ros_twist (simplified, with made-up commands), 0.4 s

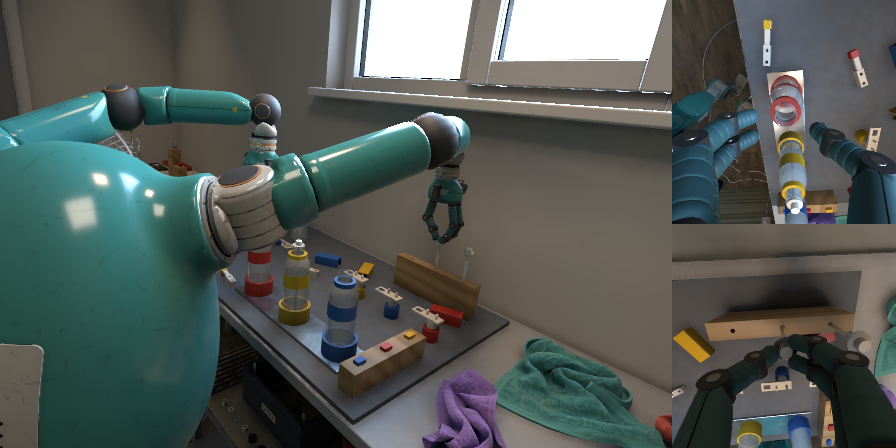R 462 -602 193, -5 -5 -100, -69 -72 7, 8, tips 0 -13 145, 12 12 146, -12 11 146. L 388 -155 230, 0 2 -100, 61 -79 -2, 51, tips 0 34 145, 12 -33 147, -12 -33 146. Base. Camera -514 -393 510, 95 6 -31, 9 -99 8

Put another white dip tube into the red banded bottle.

right_twist: {linear: {x: -0.001, y: 0.001, z: -0.001}, angular: {x: 0.00, y: 0.00, z: 0.00}}
right_gripper: {position: 0.003}
right_thumb: {thumb_x: 0.000, thumb_y: 0.003, thumb_z: 0.001}
right_index: {index_x: 0.000, index_y: -0.013, index_z: 0.001}
right_middle: {middle_x: 0.000, middle_y: -0.005, middle_z: 0.001}
left_twist: {linear: {x: 0.000, y: 0.000, z: 0.000}, angular: {x: 0.00, y: 0.00, z: 0.00}}
left_gripper: {position: 0.051}
left_thumb: {thumb_x: 0.000, thumb_y: 0.000, thumb_z: 0.000}
left_index: {index_x: 0.000, index_y: 0.000, index_z: 0.000}
left_middle: {middle_x: 0.000, middle_y: 0.000, middle_z: 0.000}
cmd_vel: {linear: {x: 0.000, y: 0.000}, angular: {z: 0.000}}
